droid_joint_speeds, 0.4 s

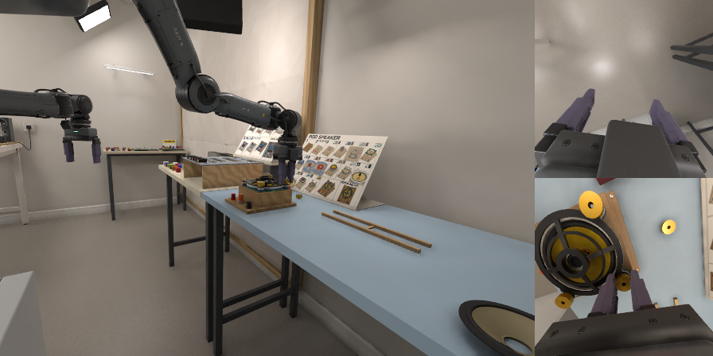R joints 22 13 44 63 68 -84 41, 354 -609 896, 1 1 -100, 43 -90 -1, 24. L joints 0 1 -11 99 3 -99 7, 429 180 927, 0 0 -100, 0 -100 0, 94. Torso joints 607. Camera -510 -544 1055, 98 0 -18, 1 -100 4

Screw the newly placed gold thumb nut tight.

[0.06, -0.01, 0.06, -0.04, 0.10, 0.07, 1.89, 1.00, 0.00, 0.00, 0.00, 0.00, 0.00, 0.00, 0.00, 0.00, 0.001]
